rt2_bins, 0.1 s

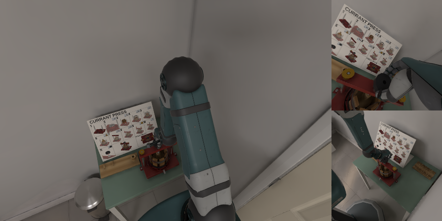R 488 -4 239, 2 10 -99, 98 -19 0, 45, tips 16 16 124, 24 76 125, 6 77 125. Base. Camera 14 143 1014, 64 -26 -72, -38 -93 0

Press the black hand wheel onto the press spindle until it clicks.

0 128 128 125 127 130 130 174 128 128 128 128 128 128 128 128 128 128 128 128
